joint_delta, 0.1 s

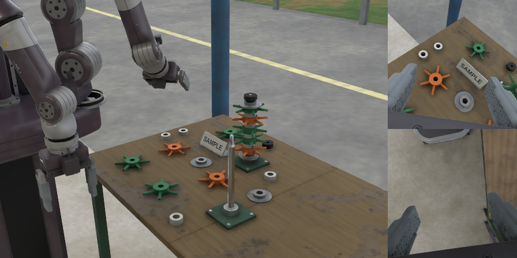R joints -36 22 26 104 0 28 37, 349 25 180, 0 0 -100, 0 100 0, 94. L joints 49 -8 35 138 -89 49 -20, 78 468 285, -47 61 -64, 79 61 1, 94. Torso joints 773. Base. Camera 1242 -243 731, -76 52 -40, 57 82 -2

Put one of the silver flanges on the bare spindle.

R500501500499500501500500 L506534522463483499524500 B500500500
